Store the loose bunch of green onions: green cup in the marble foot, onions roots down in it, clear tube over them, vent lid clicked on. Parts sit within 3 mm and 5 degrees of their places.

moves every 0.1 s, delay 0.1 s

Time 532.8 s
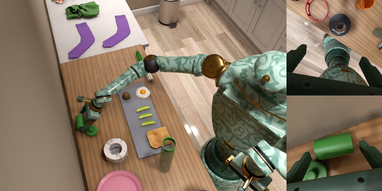C554 R420795419442580485475500597100e512733461 L581712312500600500435500576110e647658284

R492510498500500501500
R496505499
hold
hold
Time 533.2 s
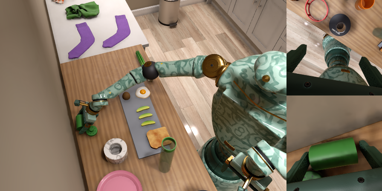C554 R417799418442580485475500597100e511735457 L581712312500600500435500576110e647658284

hold
R501500500500500500470
hold
hold
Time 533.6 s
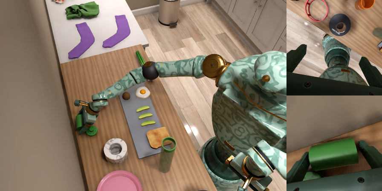C554 R417799418441580485475500597075e511735457 L581712312500600500435500576110e647658284

hold
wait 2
R500493501
R500482501
R504472500500499500500
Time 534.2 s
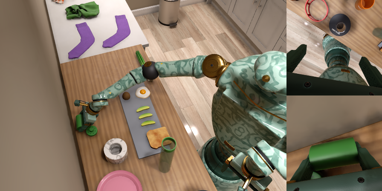C554 R417798418441580485475500597074e511735458 L581712312500600500435500576110e647658284

R510467501500498500500
R522473503500495500500
R539486504500490500500
R551496504500486500500
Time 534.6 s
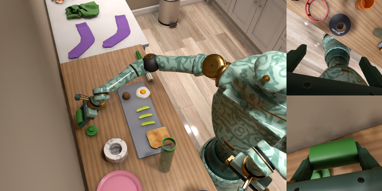C554 R422786418442579483472499596074e512728467 L581712312500600500435500576110e647658284

R556499504500484500500
R557501503500485499500
R554504503500486499500
R545511503500489499500
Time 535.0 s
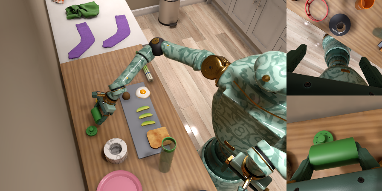C554 R444785420446579472452499588074e520718485 L581712312500600500435500576110e647658284

R531521502499494499500
R517525501
R507523501500499500500
R502515501
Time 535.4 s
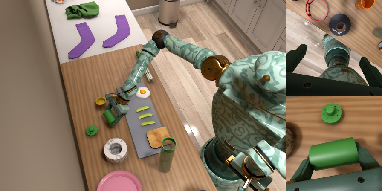C554 R458792420450580466444500583074e523713489 L581712312500600500435500576110e647658284

R501506500
hold
hold
hold
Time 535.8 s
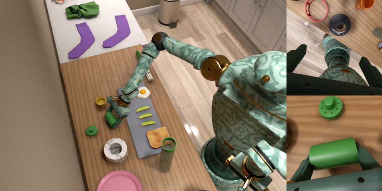C554 R459796421450580466443500582074e523715489 L581712312500600500435500576110e647658284

R500502500
R500504500
R500505501
R500505501500500500518
hold
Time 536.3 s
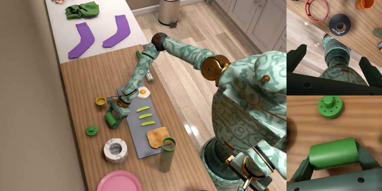C554 R459798421450580466443500582074e523716489 L581712312500600500435500576110e647658284

hold
hold
R501498500
R506491504
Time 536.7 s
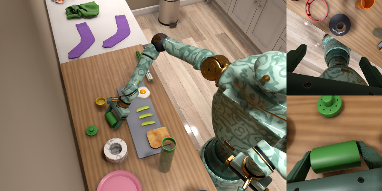C554 R459799421450580466443500582092e523717488 L581712312500600500435500576110e647658284

R511482508499501499500
R511475509497505494500
R507473509494510488500
R503478507491516482500
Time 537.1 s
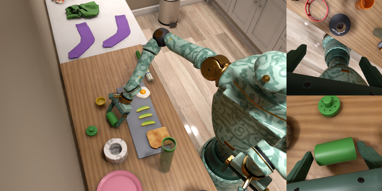C554 R462792423452581466446503584092e525710491 L581712312500600500435500576110e647658284

R500484504490520478500
R500488501490521476500
R499490500491522476482
R499493501493522476500
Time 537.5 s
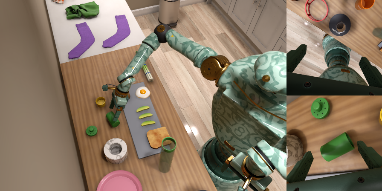C554 R462784425470589465481530594092e525707491 L581712312500600500435500576110e647658284

R498495501495523476500
R497497501496523476500
R497498501497523476500
R497499501499524476500e488515483
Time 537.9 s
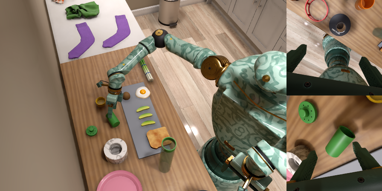C554 R461782426491593465526536589074e521714487 L581712312500600500435500576110e647658284

R497499501501524476500
R496497501502523477500
R497498501503523477500
R496498501504521479500
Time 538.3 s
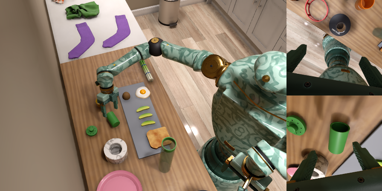C554 R459782426509594466562522575074e517719480 L581712312500600500435500576110e647658284

R495500501504517483500
R496506501503510490500
R497511501
R499509501
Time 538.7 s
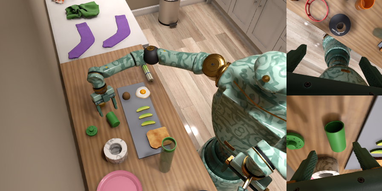C554 R457783427523591466582500557074e512722470 L581712312500600500435500576110e647658284

hold
hold
hold
R503504504500501500500
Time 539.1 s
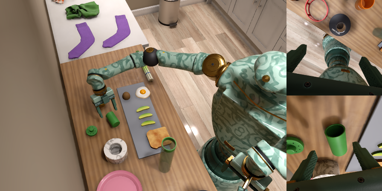C554 R457785427523591467582500557074e512723469 L581712312500600500435500576110e647658284

R505510507500502500500
R504512506
R501511502
R500507500
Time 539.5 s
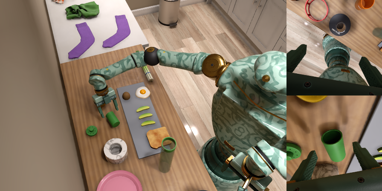C554 R458790429523591466583500555074e513725471 L581712312500600500435500576110e647658284

hold
hold
hold
R500510500
R500520500
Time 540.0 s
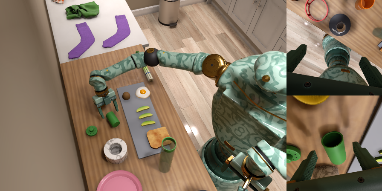C554 R458790429523591466583500556074e513725471 L581712312500600500435500576110e647658284

R501519500
R501512500500500500466
R500506501
hold
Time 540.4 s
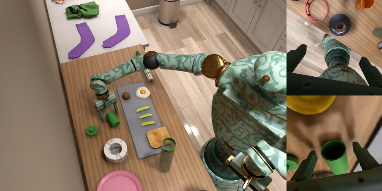C554 R458798429523591466583500556051e512729468 L581712312500600500435500576110e647658284

hold
R500498500
R501488499
R501477498500499501500
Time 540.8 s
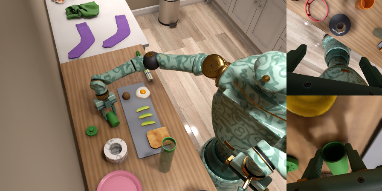C554 R458797429523591467583500556046e513729468 L581712312500600500435500576110e647658284

R502473495503492503500
R504476492507485505500
R503484492509480508500
R503491494509478509500
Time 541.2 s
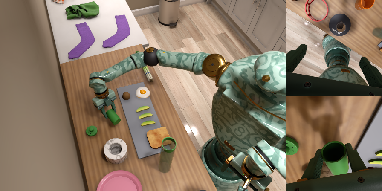C554 R459787426522595476574500567046e512724470 L581712312500600500435500576110e647658284

R502494495508477510500
R501495495507478511500
R500495494506478512500
R500496493506477512500
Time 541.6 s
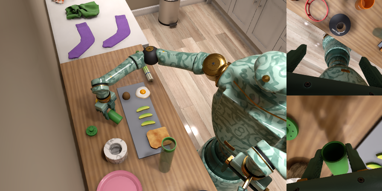C554 R460785424510599495543500590046e511721470 L581712312500600500435500576110e647658284

R500495493505477512500
R500495493503478513500
R500494492501478513500
R500495491501478513500
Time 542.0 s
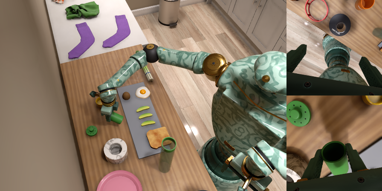C554 R459783421493600501514500599046e512719472 L581712312500600500435500576110e647658284

R499495491500478513500
R500494490499477513500
R500493490497477513500
R500494489496478513500
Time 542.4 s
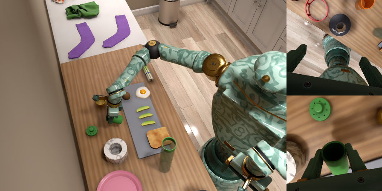C554 R459781416475597495479500598046e514718476 L581712312500600500435500576110e647658284

R500494489495478513500
R501493488494477512500
R502493488493478511500
R502493488492478511500
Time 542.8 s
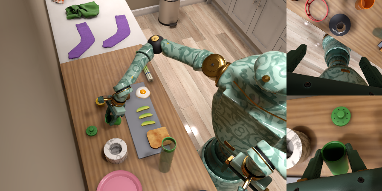C554 R459778411463590477447500585046e518715482 L581712312500600500435500576110e647658284

R502493488491477511500
R503493487490477509500
R504493487489477508500
R504492487489477508500
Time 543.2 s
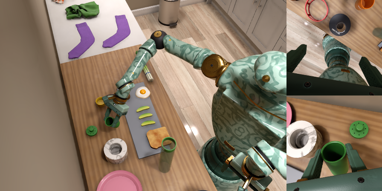C554 R460776405463580452422501562046e521712487 L581712312500600500435500576110e647658284

R505492488488477507500
R505492488488477506500
R505492488487478505500
R506491488487478504500
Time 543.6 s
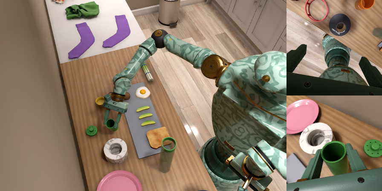C554 R462773400476566429405500533046e522711488 L581712312500600500435500576110e647658284

R507491488486477503500
R508490488486477502500
R508490488487478502500
R507490489489481501500
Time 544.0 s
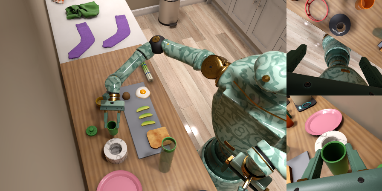C554 R465769395501550414400501500046e520717484 L581712312500600500435500576110e647658284

R507491489492487500500
R506493489495492500500
R504496493498496500500
hold
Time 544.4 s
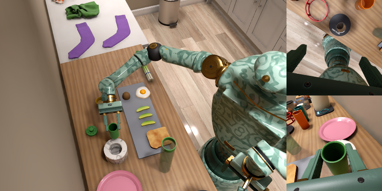C554 R467766390516541410402500482046e517723478 L581712312500600500435500576110e647658284

hold
R500499501
R500499499
R501500490
R503501479
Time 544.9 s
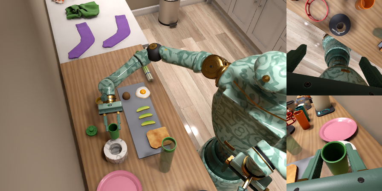C554 R467766390517541410402500482046e516724478 L581712312500600500435500576110e647658284

R504501471e493505486
R504501469
R503500474500500500500
R503501482
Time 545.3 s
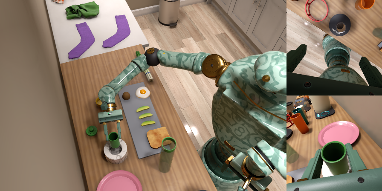C554 R469767377517541410402500481046e514726472 L581712312500600500435500576110e647658284

R501500491
hold
hold
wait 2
R501505502
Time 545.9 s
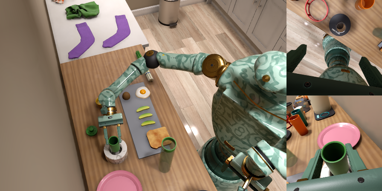C554 R469767374517541410402500482046e513727469 L581712312500600500435500576110e647658284

R501512504
R501519503
R500523502
R500521500
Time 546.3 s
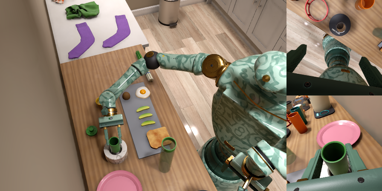C554 R469772375517541410402500481046e513729469 L581712312500600500435500576110e647658284

R501517500
R500514500
R500513500
R500512500
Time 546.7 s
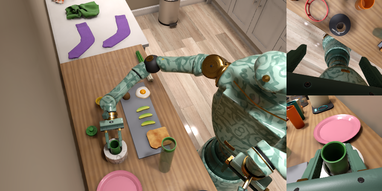C554 R469781375517541410402500481046e514734465 L581712312500600500435500576110e647658284

R501510500
R501506500
hold
hold
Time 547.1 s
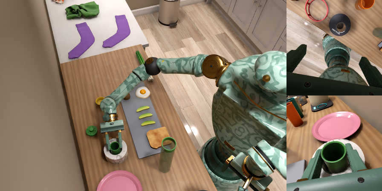C554 R469783375517541410402499481046e514735465 L582712312500600500435500576110e647658284

hold
R499500500500500500500
hold
hold
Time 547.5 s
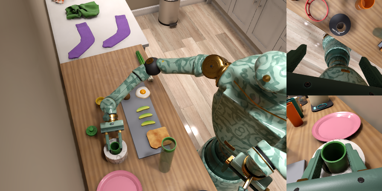C554 R469784375517541410402500481046e514735465 L581712312500600500435500576110e647658284

hold
R500500500500500500500
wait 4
R500500500500500500522
hold
hold
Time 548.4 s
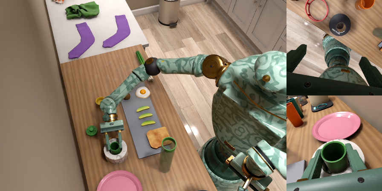C554 R469784375517541410402500481063e514735464 L581712312500600500435500576110e647658284

hold
R500495504
R499488512
R499479523501500500486
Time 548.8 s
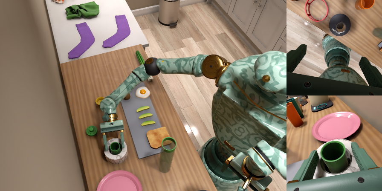C554 R469782376517541410402500481068e514734466 L581712312500600500435500576110e647658284

R500472533
R503474541502502495500
R509485548505505488500
R513495550508508482500
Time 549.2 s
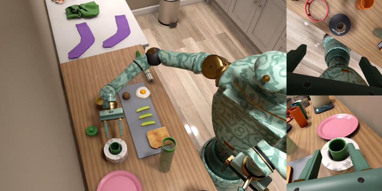C554 R469772391517542411401506484054e518723480 L581712312500600500435500576110e647658284

R515501549511512476500
R514504547513514472500
R514504546514515471500
R514504545514517472500
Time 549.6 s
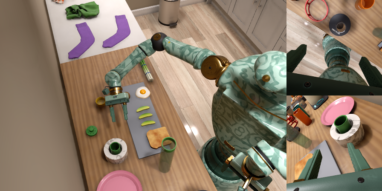C554 R475772410516550415407536503054e522714488 L581712312500600500435500576110e647658284

R514504546514518472500
R514504546513518473500
R514504545513519474500
R514504545514520475500
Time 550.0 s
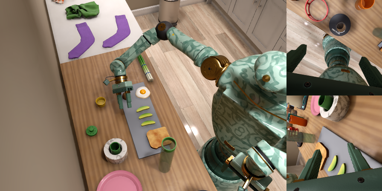C554 R481774430517560422434566536054e528702494 L581712312500600500435500576110e647658284

R514504546514520475500
R514504546514521476500
R514504546514522477500e509482503
R514504546514523478500
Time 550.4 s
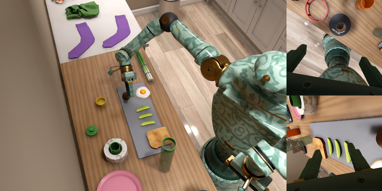C554 R486775450516569430477572566054e532691496 L581712312500600500435500576110e647658284

R513504546514524478500
R513504546513524479500
R514504546513525480500
R514504546514526481500
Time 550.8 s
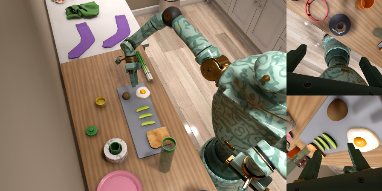C554 R492777470516577439525557578054e535684496 L581712312500600500435500576110e647658284

R514503546514526481500
R514503546513526482500
R513504547513527483500
R514504548513527485500
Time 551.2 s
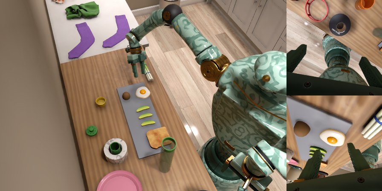C554 R498778490516584449568529568054e535680495 L581712312500600500435500576110e647658284

R515504550512525487500
R514505548509520490500
R513507543506512494500
R510510531503506497500
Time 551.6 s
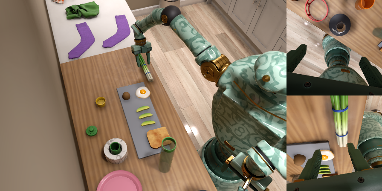C554 R504779511515589458591504540054e533683495 L581712312500600500435500576110e647658284

R505514514
R501513503
hold
R501501500
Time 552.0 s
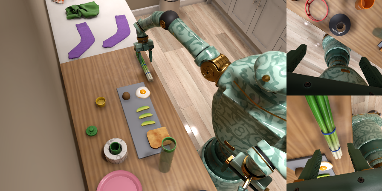C554 R507784519515590459594500535054e532690496 L581712312500600500435500576110e647658284

hold
hold
hold
R498509496
